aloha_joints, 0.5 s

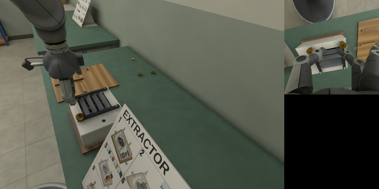R joints -44 11 -32 138 7 38 -84, 405 96 141, 2 6 -100, 31 95 6, 34, tips 0 -30 176, 30 123 159, 0 27 178, -30 125 157. Torso joints 823. Base. Camera 344 -406 511, 48 62 -63, 81 -58 5
[-0.767, 0.197, -0.565, 2.401, 0.130, 0.656, -1.465, 0.22, 0.000, -0.030, 0.176, 0.030, 0.123, 0.159, 0.000, 0.027, 0.178, -0.030, 0.125, 0.157, 0.823, 0.000, 0.000, 0.000]

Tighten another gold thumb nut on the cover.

[-0.669, 0.229, -0.388, 2.332, 0.034, 0.732, -2.409, 0.22, 0.000, -0.030, 0.176, 0.030, 0.126, 0.156, 0.000, 0.027, 0.178, -0.030, 0.124, 0.158, 0.824, 0.000, 0.000, 0.000]
